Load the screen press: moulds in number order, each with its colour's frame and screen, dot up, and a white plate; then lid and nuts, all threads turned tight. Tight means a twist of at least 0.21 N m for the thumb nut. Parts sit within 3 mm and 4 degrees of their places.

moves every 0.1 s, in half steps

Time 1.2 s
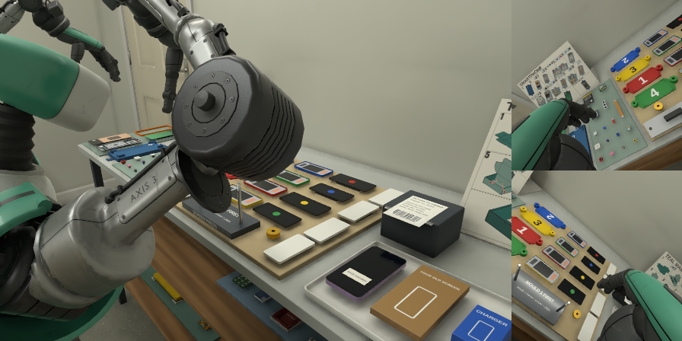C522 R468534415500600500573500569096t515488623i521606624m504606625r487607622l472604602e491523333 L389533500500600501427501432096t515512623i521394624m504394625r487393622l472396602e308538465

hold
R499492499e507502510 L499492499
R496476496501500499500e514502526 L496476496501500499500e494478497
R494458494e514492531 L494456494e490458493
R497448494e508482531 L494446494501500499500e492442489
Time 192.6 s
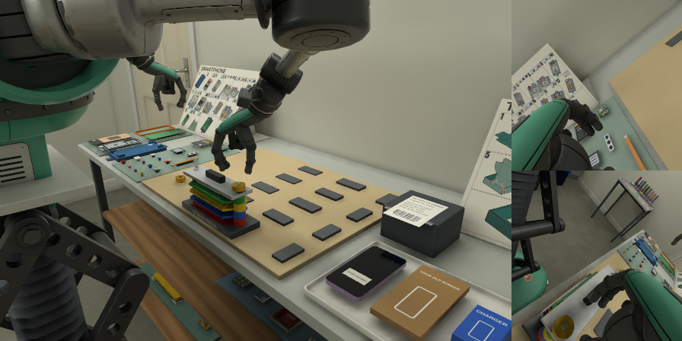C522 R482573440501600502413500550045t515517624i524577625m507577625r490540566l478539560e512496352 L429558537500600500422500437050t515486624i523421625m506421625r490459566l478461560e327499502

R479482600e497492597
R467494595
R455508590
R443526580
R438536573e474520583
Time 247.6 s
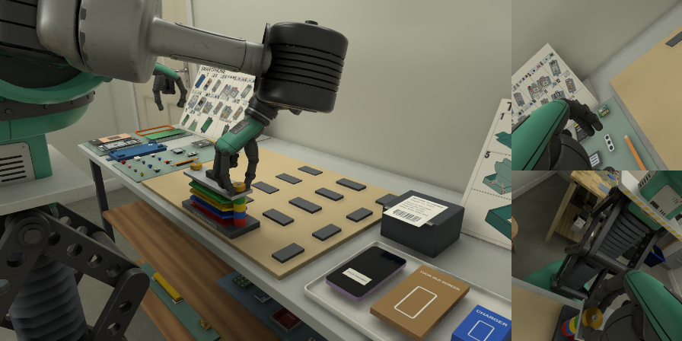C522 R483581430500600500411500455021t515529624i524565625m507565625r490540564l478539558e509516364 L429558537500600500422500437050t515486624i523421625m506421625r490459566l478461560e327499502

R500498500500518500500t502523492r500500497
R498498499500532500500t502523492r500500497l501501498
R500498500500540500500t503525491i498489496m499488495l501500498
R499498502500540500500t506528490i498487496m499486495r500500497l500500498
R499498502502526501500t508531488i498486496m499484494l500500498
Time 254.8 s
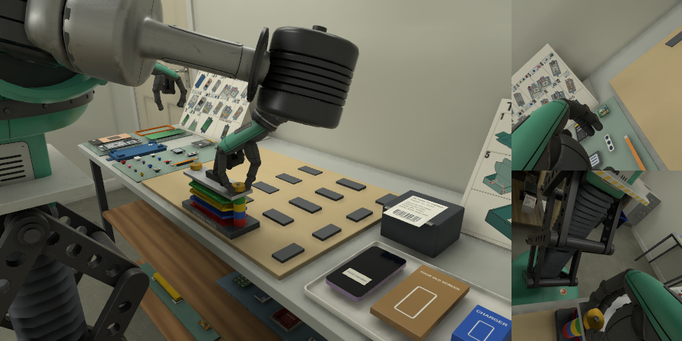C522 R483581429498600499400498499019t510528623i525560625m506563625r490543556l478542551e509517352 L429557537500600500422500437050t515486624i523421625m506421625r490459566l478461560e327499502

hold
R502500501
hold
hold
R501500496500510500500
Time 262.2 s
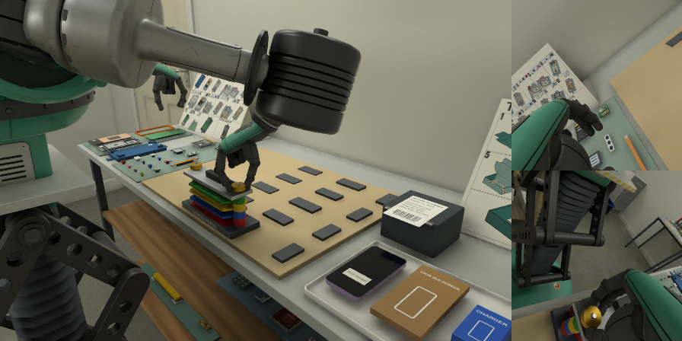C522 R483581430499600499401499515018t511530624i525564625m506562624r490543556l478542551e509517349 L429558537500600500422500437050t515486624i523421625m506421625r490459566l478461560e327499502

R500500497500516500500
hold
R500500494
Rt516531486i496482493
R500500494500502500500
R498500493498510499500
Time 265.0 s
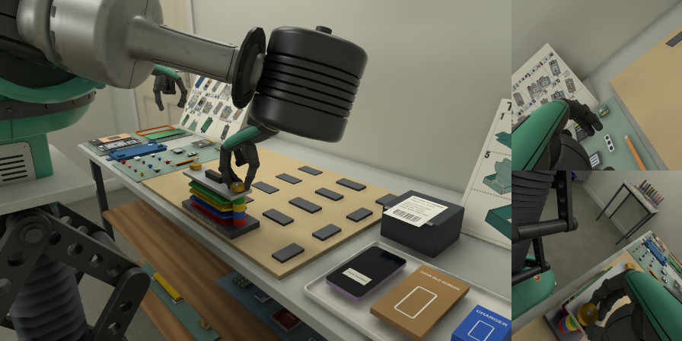C522 R484581431499600500411499546013t513533623i523567626m505556622r490543556l478542551e507517340 L429558537500600500422500437050t515486624i523421625m506421625r490459566l478461560e327499502

R492500485497486500500t501499500m501501500
R493502486497486500500t502498500i500501500m500502500
R495502488497484500500t503499500i500502500
R495500488497484500500t504497500i500504500m500504500r500500501
R495500490499478502500t504492500i500507499m501511501r500499502l500500503
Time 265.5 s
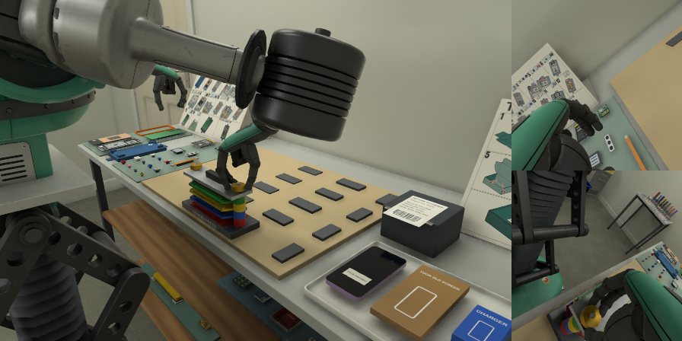C522 R483581430499600499406499534026t513527624i523571626m505563623r490543556l478542551e508517343 L429558537500600500422500437050t515486624i523421625m506421625r490459566l478461560e327499502

R496500492499468502500t504492500i501504499m502513501r500498506l501498505
R500500494500442500500t503494500i501501500m502511501r500499504l501498506
R500500500500414500500t500499500i500497500m500503501r500499506e505502578
R499500504500398500500t499501501m499499501r500499505
R499498504500396500500l500500502
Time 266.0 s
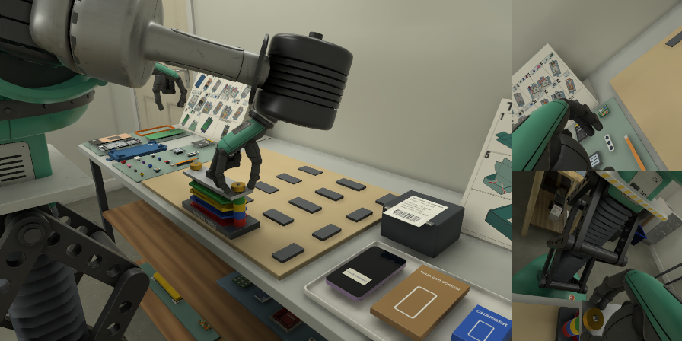C522 R483581429500600500405500468037t515521624i523572625m506573625r490540565l479540558e508518357 L429558537500600500422500437050t515486624i523421625m506421625r490459566l478461560e327499502

R499498502497428500500
R500498500498470499500m500499500
Rr500500501l500499501
R501500496500498500500
hold
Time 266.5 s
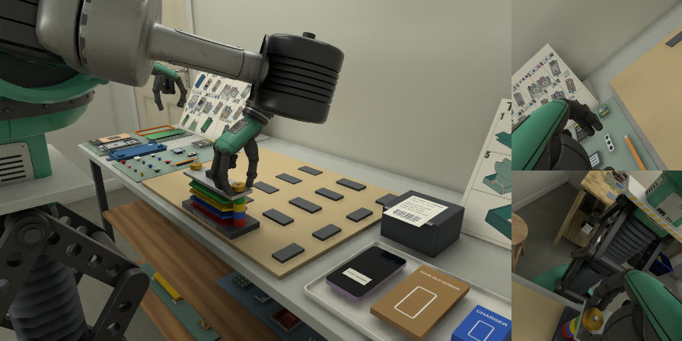C522 R483581429500600499415500447036t515521625i523572625m506572625r490540566l478539560e508519365 L429558537500600500422500437050t515486624i523421625m506421625r490459566l478461560e327499502

hold
R497500500t500503499m500498500l501500500
R497500497t500506499i500496500m500495500
Rt500505500
Rt500499500i500496500m500495500
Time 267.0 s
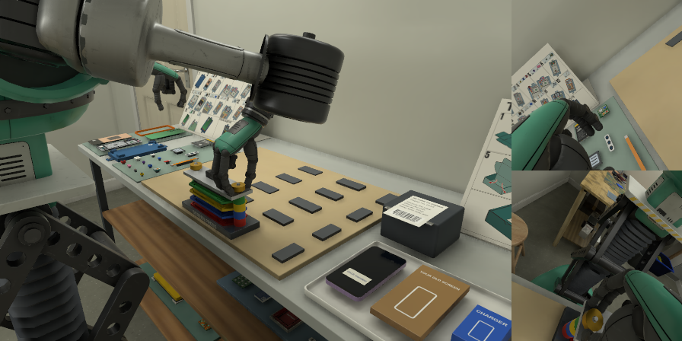C522 R483581429500600499415500447029t515524625i523568625m506567625r490540566l479539560e508519365 L429558537500600500422500437050t515486624i523421625m506421625r490459566l478461560e327499502

Ri500496500m500495500
Ri500496500m500495500
Ri500496500m500495500
R500498500500504500500i500496500m501500500
R501498498500518500500i500496500
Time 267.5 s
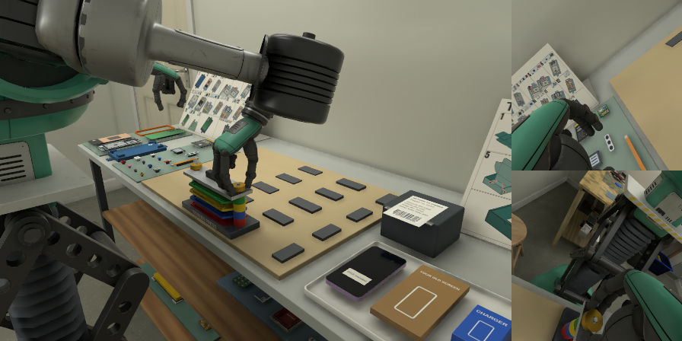C522 R483581429500600499414500449026t515522624i523562625m507563626r490540566l479539560e508519365 L429558537500600500422500437050t515486624i523421625m506421625r490459566l478461560e327499502

R501500498500534500500i500496500m500501499e505496475
R500500500501540498500t500506499i500498499m499496498
R502500501501540498500t501518496i499494498m499490497r500500497l500500498
R502500501500526500500t502527492i498489496m499485495l500500497
Rt503526492i498489496m499485494r500500497l501500497
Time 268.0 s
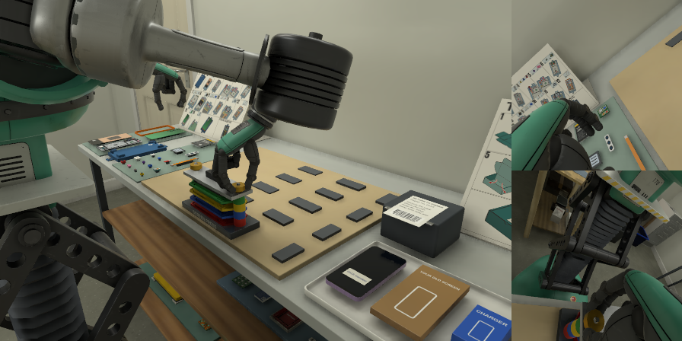C522 R483581428500600498403500476020t513527624i523559625m506564626r490540564l479539557e509519358 L429557537500600500422500437050t515486624i523421625m506421625r490459566l478461560e327499502

Rt505528490i498488495m499483492r500500497l501501497
Rt505529489i498487495m499482491
Ri498488495r500500497l500500498
R499498502500508500500r500500497l500500498
R499498502501518498500t506529489l500500498
R500500503501522498500r499501497l500501498
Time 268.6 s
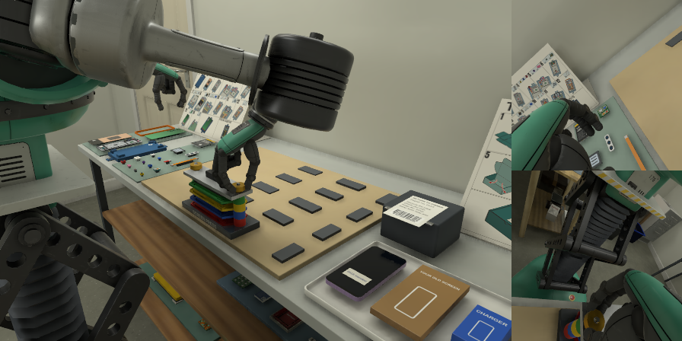C522 R483581428500600499402500482020t513527624i524559624m506564626r491540559l479540553e509519356 L429558537500600500422500437050t515486624i523421625m506421625r490459566l478461560e327499502

R500500503500522500500
R500500503500524500500
R500500503500522500500t509529489m499481491r500501499l500501499
R500498503500514500500
hold
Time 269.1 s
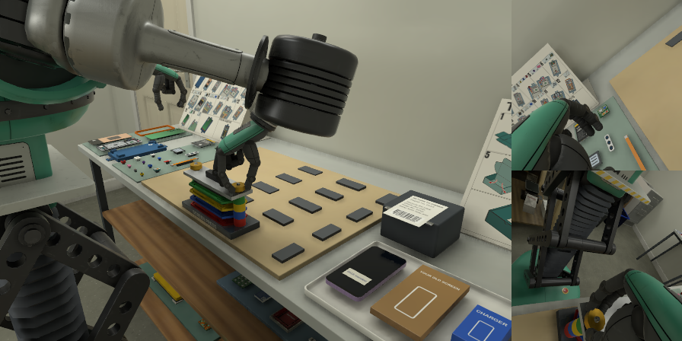C522 R483581428500600498400500499019t511528623i525559624m504564625r490541557l478541551e508519352 L429558537500600500422500437050t515486624i523421625m506421625r490459566l478461560e327499502

R499498502t511528489m501481491r500501499
hold
R499498502501502498500
R499498502501510498500t512528489i496487495r500501499
R499498502500516500500
R500500503500520500500
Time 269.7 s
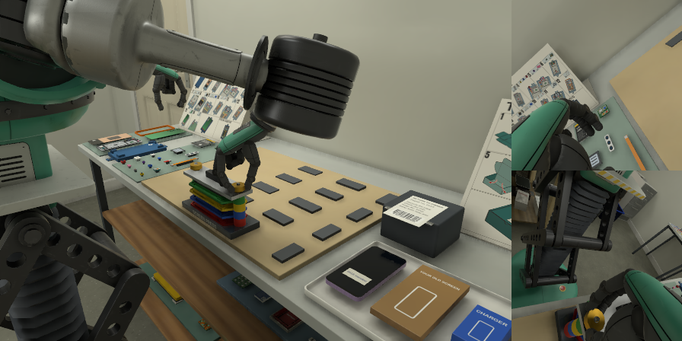C522 R483581429500600499400500506019t510527623i525559624m506564625r490543556l478542551e508519350 L429558537500600500422500437050t515486624i523421625m506421625r490459566l478461560e327499502

R500500503500522500500t514529489
R500498503501522498500
R500500503501520498500e501490483
R500500503500494500500t517530489
hold
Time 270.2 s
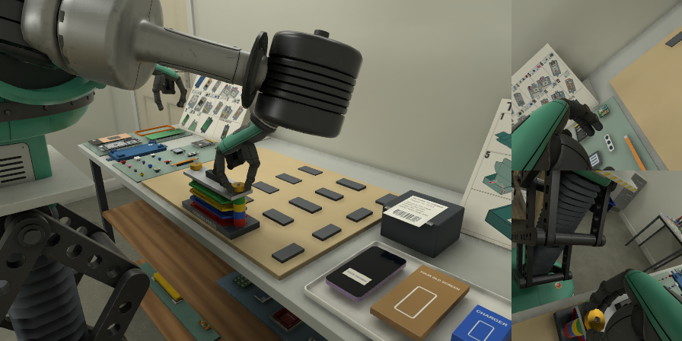C522 R483581428500600499401500512019t511527623i524559624m506564625r490543556l478542551e508518348 L429557537500600500422500437050t515486624i523421625m506421625r490459566l478461560e327499502

hold
R500500500
hold
R500500500500506500500t517530488
R502500501500510500500
R500500503500514500500
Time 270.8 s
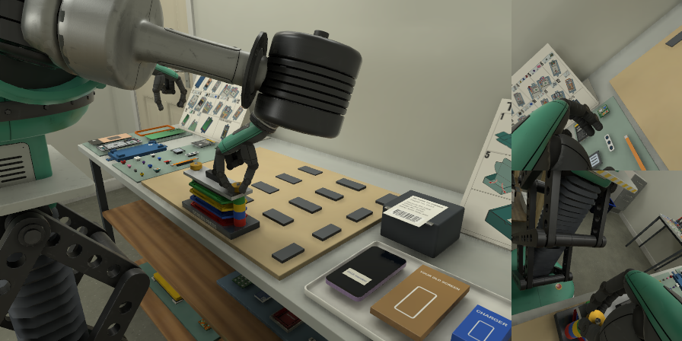C522 R482581428499600498401500515001t529542619i523555623m506562625r490543556l478542551e508518348 L429558537500600500422500437050t515486624i523421625m506421625r490459566l478461560e327499502

R502498501500498500500t494525490i497487495m499480492
Rt490509497
Ri498488496m500484494
Rt491509497i499487495m500484493
Rt491510496i499486495m499483492
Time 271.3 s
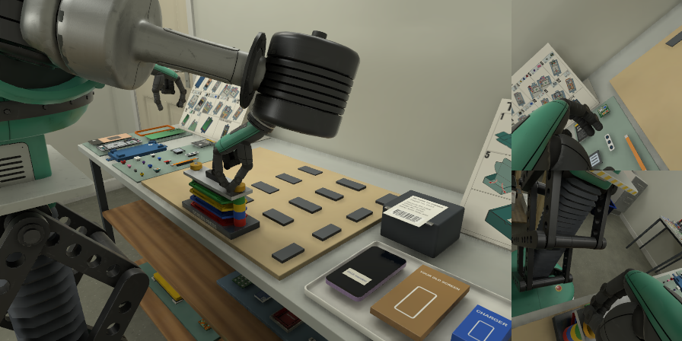C522 R481581428499600498401499513000t528550617i523555624m505557625r490543556l478542551e508518348 L428558537500600500422500437050t515486624i523421625m506421625r490459566l478461560e327499502

Ri498485494m499482491
R510500501t492511495
R499500502m505484492
R492498501i498485494
R493492499t493512494i498484494
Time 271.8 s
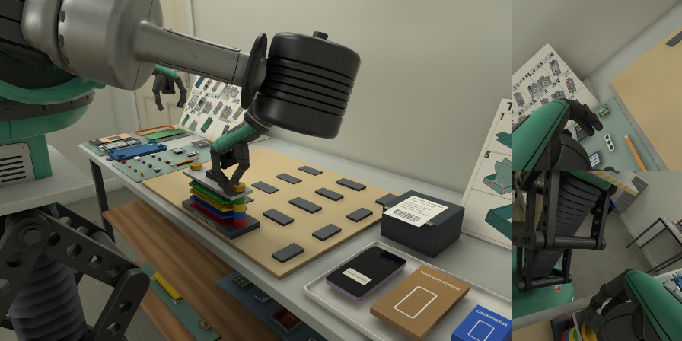C522 R479581429499600498401500513000t526549618i523555625m502549623r490543556l478542551e508518348 L429558537500600500422500437050t515486624i523421625m506421625r490459566l478461560e327499502

R500482497500504500500
R503470497501518498500t493513494i497483493m503490495
R503466497500532497500
R503474497500528500500t493515493i495483493
Ri493482493
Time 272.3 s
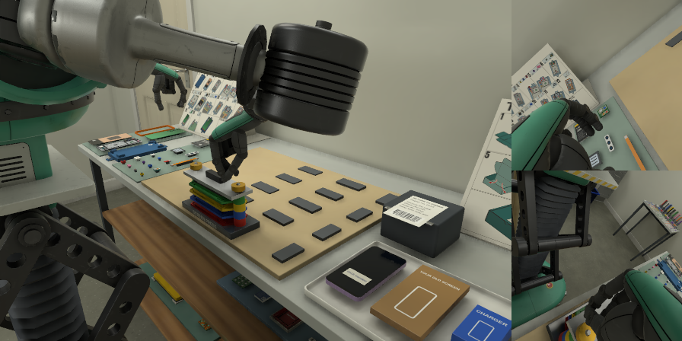C522 R479574428499600499405500530000t524549619i521555626m505539618r490543556l478542551e508516343 L429557537500600500422500437050t515486624i523421625m506421625r490459566l478461560e328499502

Rt490491506i499495500m501511508r500497511l501498508
Rt492491506
R498498506500496500500t493486504i504504499m501518505r500499505l500499504
R493496518501488498500t497485501i501508499m501520503r500500502l500500502
R486496532503480500500t499483500i501518499m501520500
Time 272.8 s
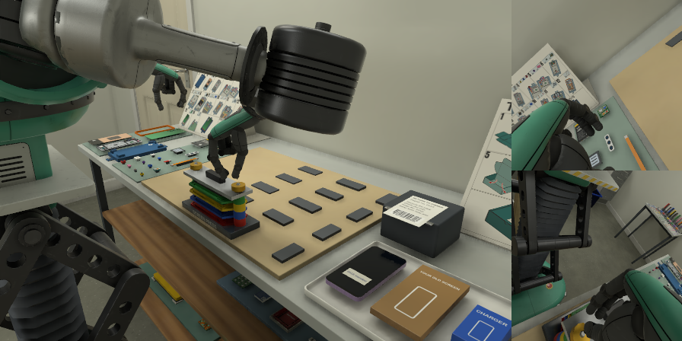C522 R478574431500600499403500525015t515531625i523559626m506563626r490540565l479539559e509516345 L429558537500600500422500437050t515486624i523421625m506421625r490459566l478461560e327499502

R478496547503472500500t500486500m501515500
R472496555504466498500i500511500
R465498557504464498500
R461500556501464498500i500503500
R459502555500464500500e485502592
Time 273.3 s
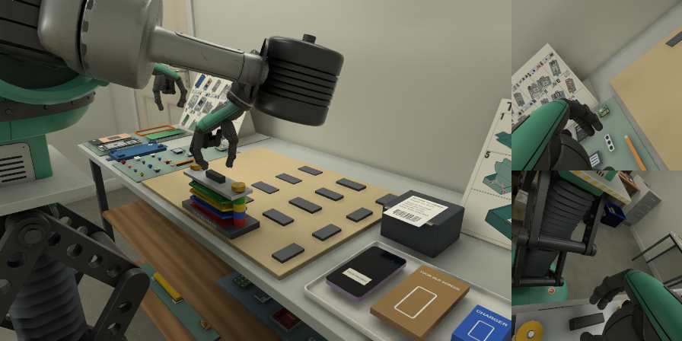C522 R470574445500600501400501494038t515521625i523573625m507574626r490540566l479539559e508519366 L429558537500600500422500437050t515486624i523421625m506421625r490459566l478461560e327499502

R456502555500464500500
R455502553501464498500
R455502553501464498500
R456502552500464500500
R461506546500468500500
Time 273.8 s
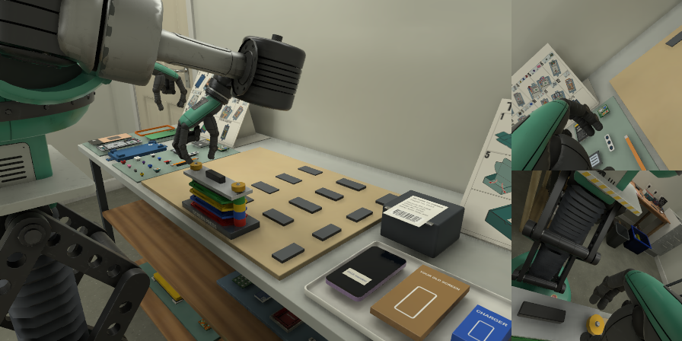C522 R458574460500600501408501461038t515520625i524573625m507574626r490540566l479539559e500520390 L429558537500600500422500437050t515486624i523421625m506421625r490459566l478461560e327499502

R472510534501476498500
R483510520501486498500
R494506508
R499502502
hold
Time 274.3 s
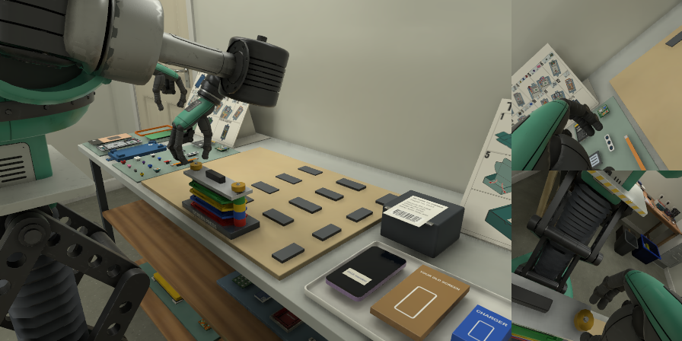C522 R455576463501600502412502453038t515520625i524573625m507574626r490540566l479539559e494520398 L429558537500600500422500437050t515486624i523421625m506421625r490459566l478461560e327499502

hold
R517488489500502500500t500496500i500504500m500504500e514488486
R539478475500506500500t500490500i500510500m500509500
R566474459500510500500t500490500i500510500m500510500
R584476448500514500500
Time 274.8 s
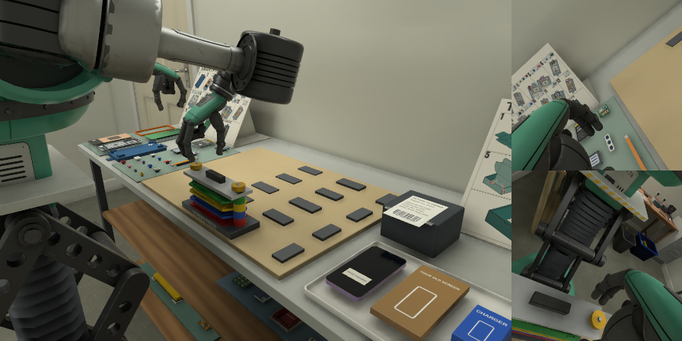C522 R465572457501600502409502458057t515511625i524583625m507583626r490540566l479539559e499518391 L429558537500600500422500437050t515486624i523421625m506421625r490459566l478461560e327499502

R592478444500514500500
R592478444499514502500e535482428
R592478444499514502500e530478431
R592476444500514500500e524480431
R592476444500514500500e517482436
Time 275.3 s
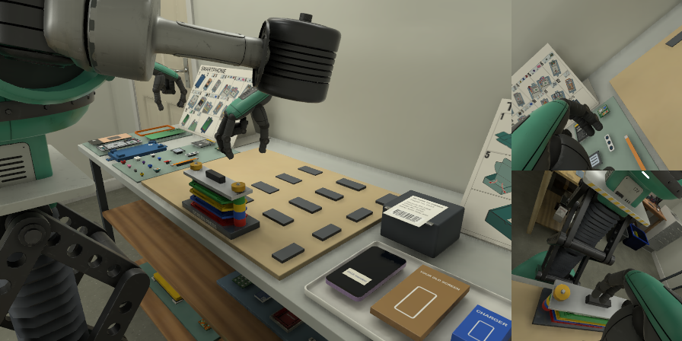C522 R490566442501600502405502470060t515510625i524584625m507584626r490540566l479539559e508514372 L429558537500600500422500437050t515486624i523421625m506421625r490459566l478461560e327499502

R590476443500516500500
R589476444499514502500
R584480448499514502500
R569484459498512499500
R549488470498508499500
